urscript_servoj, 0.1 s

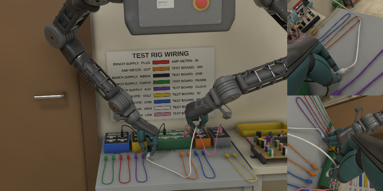R joints 0 52 -100 126 -62 -56 30, 104 -76 154, 60 -11 -79, 19 98 0, 0, tips 15 37 124, 16 53 125, 6 44 64, -10 43 57. L joints 61 34 -141 105 -11 -9 47, 169 100 38, 1 0 -100, 21 98 0, 0, tips 15 -37 124, 16 -58 126, 6 -44 69, -10 -40 60. Torso joints 589. Base. Camera -1296 153 610, 97 -3 -23, -4 -100 -4
servoj([-0.0046, 0.9087, -1.7509, 2.2023, -1.0782, -0.9811, 0.5252]) # right
rq_move(255) # right
set_thumb([0.015, 0.037, 0.124]) # right
set_index([0.016, 0.053, 0.125]) # right
set_middle([0.006, 0.044, 0.064]) # right
set_ring([-0.010, 0.043, 0.057]) # right
servoj([1.0612, 0.5941, -2.4620, 1.8263, -0.1857, -0.1639, 0.8143]) # left
rq_move(255) # left
set_thumb([0.015, -0.037, 0.124]) # left
set_index([0.016, -0.058, 0.126]) # left
set_middle([0.006, -0.044, 0.069]) # left
set_ring([-0.010, -0.040, 0.060]) # left
set_torso([0.589])
set_base([0.000, 0.000, 0.0000])

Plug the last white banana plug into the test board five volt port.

servoj([0.0565, 1.0930, -1.7065, 2.3063, -0.9590, -0.8471, 0.6161]) # right
set_thumb([0.016, 0.044, 0.121]) # right
set_index([0.018, 0.046, 0.122]) # right
set_ring([-0.010, 0.042, 0.057]) # right
servoj([1.1841, 0.5924, -2.5316, 1.9524, -0.1147, -0.1969, 0.8263]) # left
set_thumb([0.016, -0.047, 0.121]) # left
set_index([0.018, -0.047, 0.122]) # left
set_middle([0.006, -0.044, 0.066]) # left
set_ring([-0.010, -0.041, 0.058]) # left
set_base([0.000, 0.000, -0.0005])
